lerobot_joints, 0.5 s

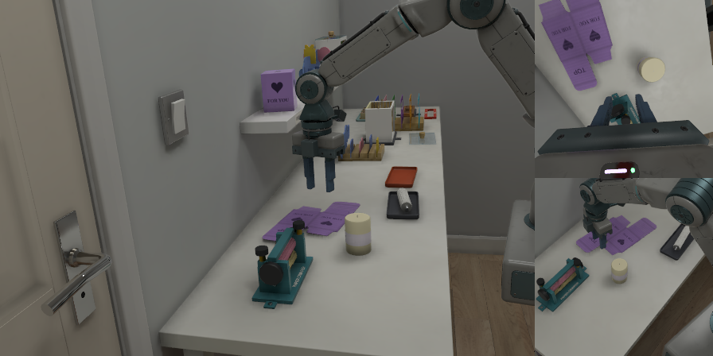R joints -35 30 -26 96 15 58 104, 562 141 164, 0 0 -100, -98 18 0, 41. Torso joints 544. Base. Camera 122 1201 543, 46 -84 -30, -89 -45 -8
{"j1.pos": -35.3, "j2.pos": 29.5, "j3.pos": -26.5, "j4.pos": 96.1, "j5.pos": 14.7, "j6.pos": 57.8, "j7.pos": 104.1, "grip.pos": 37, "t1.pos": 543.5, "forward.pos": 0.0, "left.pos": 0.0, "turn_left.pos": 0.0}

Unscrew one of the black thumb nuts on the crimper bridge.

{"j1.pos": -43.1, "j2.pos": 39.4, "j3.pos": -31.2, "j4.pos": 81.2, "j5.pos": 21.3, "j6.pos": 65.1, "j7.pos": 140.1, "grip.pos": 37, "t1.pos": 543.6, "forward.pos": 0.0, "left.pos": 0.0, "turn_left.pos": 0.0}
